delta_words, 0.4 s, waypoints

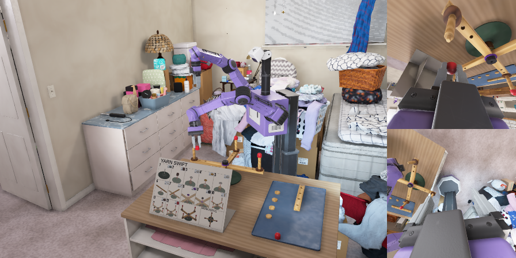R -1 432 2080, 0 100 0, -20 0 98, 94. L -23 754 1741, 5 90 -44, 99 0 11, 24. Base. Camera 1770, -2 34 94, 100 6 0

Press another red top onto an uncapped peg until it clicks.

R right 0 L left 20 up 10 away 30 cw 1 close 12 B500500500
